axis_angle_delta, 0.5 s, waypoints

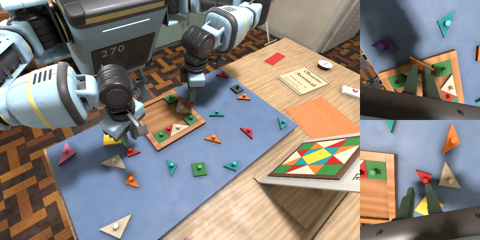R 452 -171 85, 0 0 -100, 33 -95 0, 22. L 422 91 94, 0 0 -100, 85 -52 0, 11. Base. Camera 786 -258 578, -48 40 -78, 60 80 4

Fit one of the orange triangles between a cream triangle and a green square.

right position: 1.3 -6.6 -0.3; rotation: -0.40 -0.09 0.91 1.1
left position: -4.2 -4.5 -0.6; rotation: -0.13 0.11 0.99 3.3; gripper: 0.0
base: 0.1 -0.1 0.0
